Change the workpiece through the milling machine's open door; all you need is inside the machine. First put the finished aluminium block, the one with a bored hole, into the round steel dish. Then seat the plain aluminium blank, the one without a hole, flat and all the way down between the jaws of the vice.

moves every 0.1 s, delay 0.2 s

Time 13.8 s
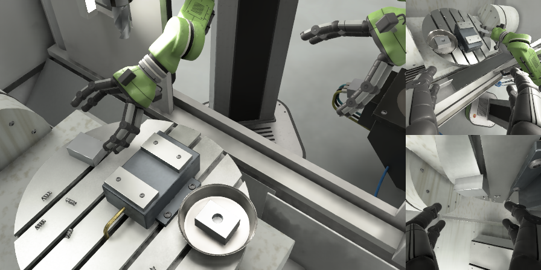C551 R451662388428551452561512422113t518435647i518564646m482564647r482436647e508641494 L561619382428569501467464587126t518574647i518426647m482426647r482574647e607607452

hold
R498504500500500501500
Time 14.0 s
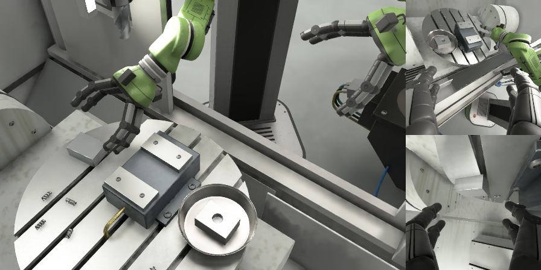C551 R451662388428551452561512422113t518435647i518565646m482564647r482436647e508641494 L561619382428569501467464587126t518574647i518426647m482426647r482574647e607607452

R494511497499500502500
R490518493498500502500
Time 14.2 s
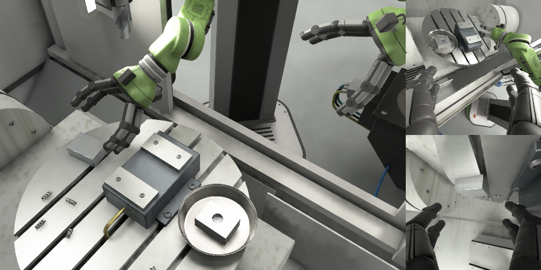C551 R451662388428551452561512422113t518435647i518565646m482564647r482436647e508641494 L561619382428569501467464587126t518574647i518426647m482426647r482574647e607607452

R487522491498500502500
R488522493498500502500
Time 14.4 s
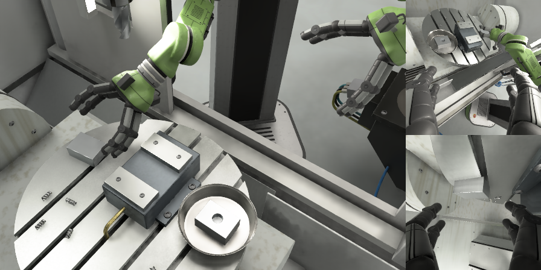C551 R449665387428550452561512421113t518435647i518565646m482564647r482436647e508641493 L561619382428569501467464587126t518574647i518426647m482426647r482574647e607607452

R491517496
R495510498
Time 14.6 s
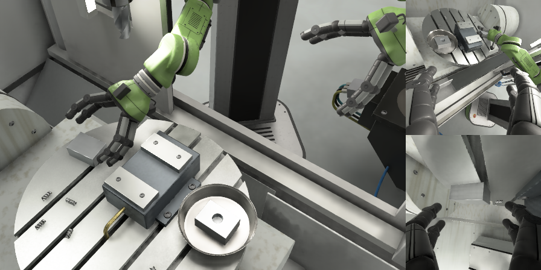C551 R446670385427548452560512421113t518435647i518565646m482564647r482436647e508642491 L561619382428569501467464587126t518574647i518426647m482426647r482574647e607607452

hold
hold
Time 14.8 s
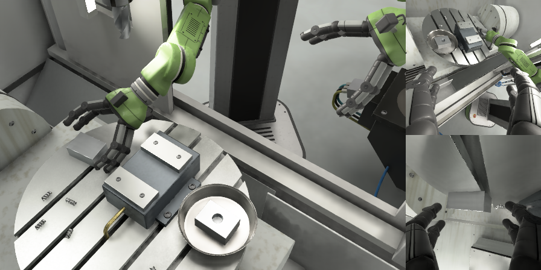C551 R445673384427547451560512421113t518435647i518565646m482565647r482436647e507642490 L560619382428569501467464587126t518574647i518426647m482426647r482574647e607607452

hold
Rt500510501i500487502
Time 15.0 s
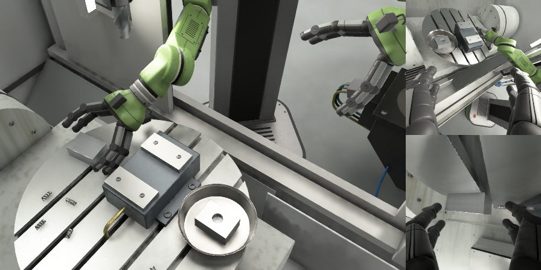C551 R444674383427547451560512421113t518435647i518565646m482565647r482436647e507642490 L561619382428569501467464587126t518574647i518426647m482426647r482574647e607607452

Ri500482503
Rt500510500i500482502
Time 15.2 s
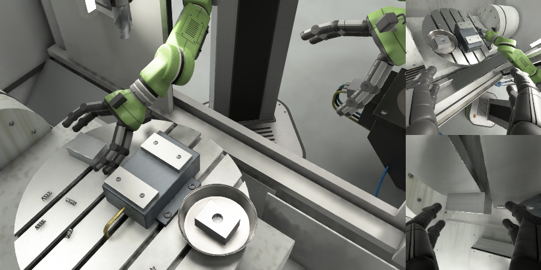C551 R444674383427547451560512421110t518437647i518563647m482565647r482436647e507642490 L561619382428569501467464587126t518574647i518426647m482426647r482574647e607607452

Rt500507499i500482501
Rt500507499i500482500
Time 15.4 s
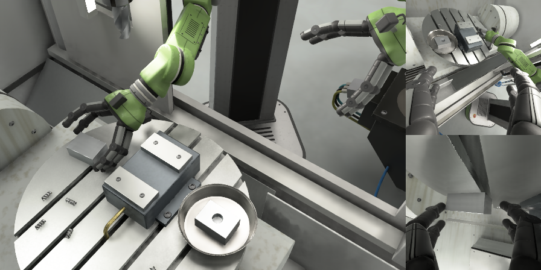C551 R444674383427547451560512421093t518444648i518553648m482565647r482436647e507642490 L561619382428569501467464587126t518574647i518426647m482426647r482574647e607607452

Rt500507499i500482499
Rt500508498i500482498
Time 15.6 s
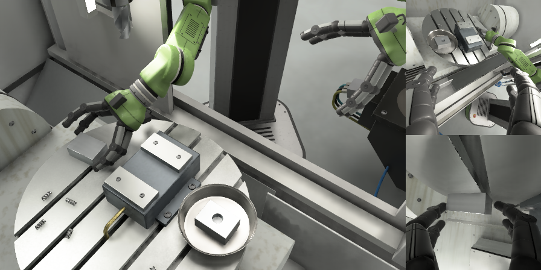C551 R444674383427547451560512421080t518447647i518543649m482565647r482436647e507642490 L561619382428569501467464587126t518574647i518426647m482426647r482574647e607607452

Rt500510499i500482498
Rt500513499i500482498
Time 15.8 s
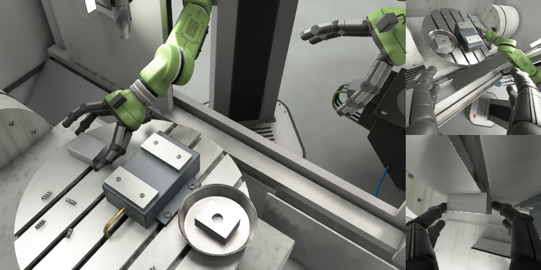C551 R444674383427547451560512421075t518448646i518539649m482565647r482436647e507642490 L561619382428569501467464587126t518574647i518426647m482426647r482574647e607607452

Rt500517499i500482497
Rt500521498
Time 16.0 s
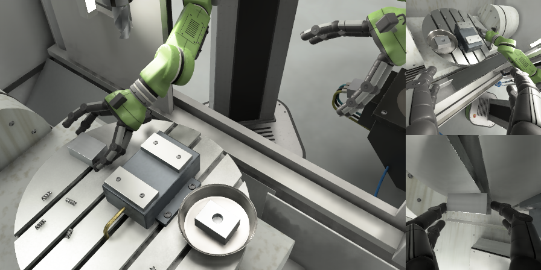C551 R445674383427547451560512421073t519449645i518538649m482565647r482436647e507642490 L561619382428569501467464587126t518574647i518426647m482426647r482574647e607607452

Rt500522498
R500498501
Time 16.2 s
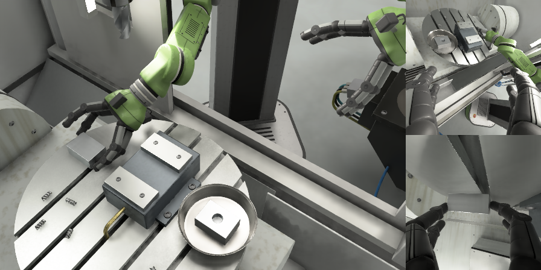C551 R444674383427547451560512421068t519453645i518537649m482565647r482436647e507642490 L561619382428569501467464587126t518574647i518426647m482426647r482574647e607607452

R501492501
R501483500
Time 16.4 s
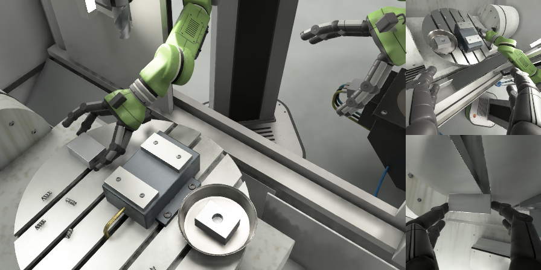C551 R444674384427547451560512421068t519454645i518539649m482565647r482436647e507642490 L560619382428569501467464587126t518574647i518426647m482426647r482574647e607607452

R501467499
R503455499
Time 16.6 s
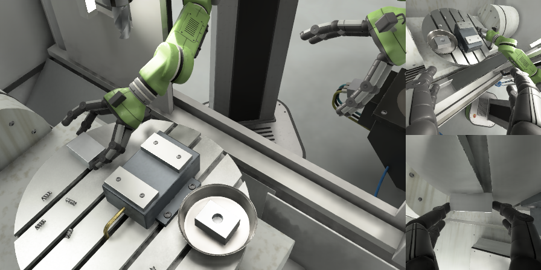C551 R444671384427547451561512421067t519458646i518540649m482565647r482436647e507642490 L560619382428569501467464587126t518574647i518426647m482426647r482574647e607607452

R511451496
R522457490
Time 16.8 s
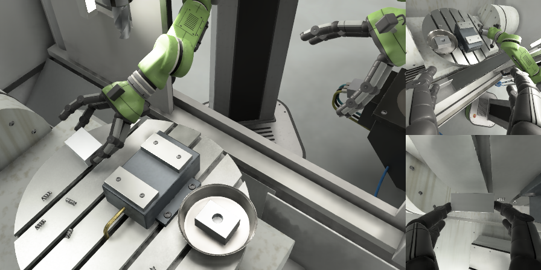C551 R444665383427547451561512421067t519458646i518541649m482565647r482436647e507642490 L560620382428569501467464587126t518574647i518426647m482426647r482574647e607607452

R533468482
R542482476500499500500
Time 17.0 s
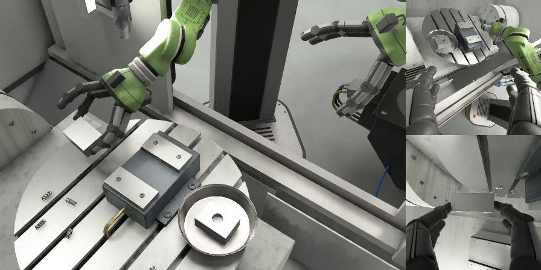C551 R447656382427547451561512421067t519458646i518541649m482565647r482436647e507640489 L561619382428569501467464587126t518574647i518426647m482426647r482574647e607607452

R547492473
R547496474
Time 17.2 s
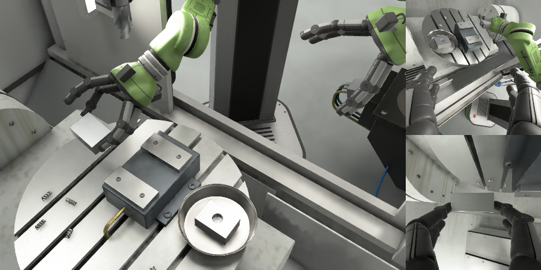C551 R454650378427547451561512421067t519459646i518541649m482565647r482436647e508639485 L560619382428570501467464587126t518574647i518426647m482426647r482574647e607607452

R546499475
R544501477
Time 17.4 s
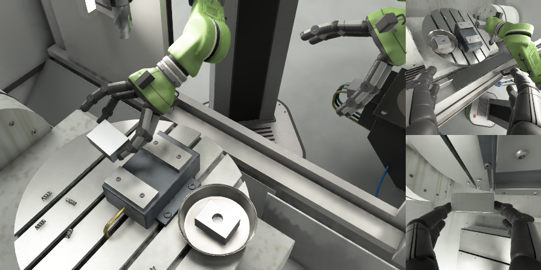C551 R466649370427547451561512422067t519459646i518541649m482565647r482436647e510637477 L561619382428570501467464587126t518574647i518426647m482426647r482574647e607607452

R535502482
R523503488
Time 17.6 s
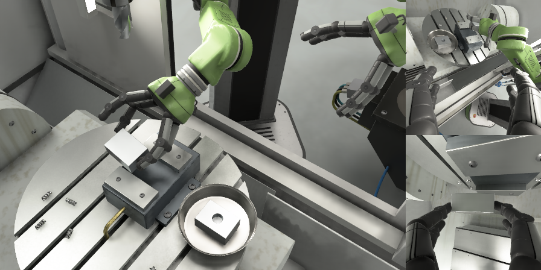C551 R475650365427547451561512422067t519459646i518541649m482565647r482436647e513635472 L561619382428569501467464587126t518574647i518426647m482426647r482574647e607607452

R511502495500499500500
hold
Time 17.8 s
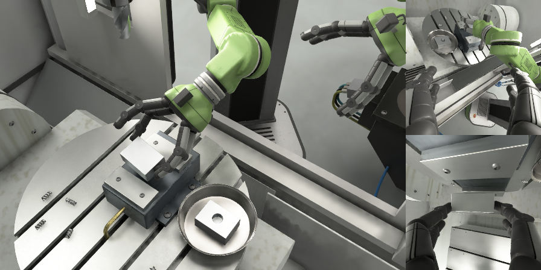C551 R480651363427547451561512422067t519459646i518541649m482565646r482436647e514634470 L561619382428569501467464587126t518574647i518426647m482426647r482574647e607607452

hold
hold
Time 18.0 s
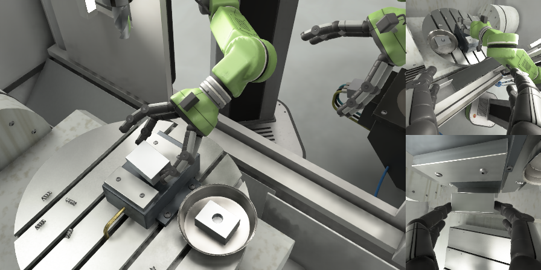C551 R482651361427547450561512422067t519459646i518541649m482565646r482436647e515634468 L561619382428569501467464587126t518574647i518426647m482426647r482574647e607607453

R499502506495495501500
R498506510490492502500
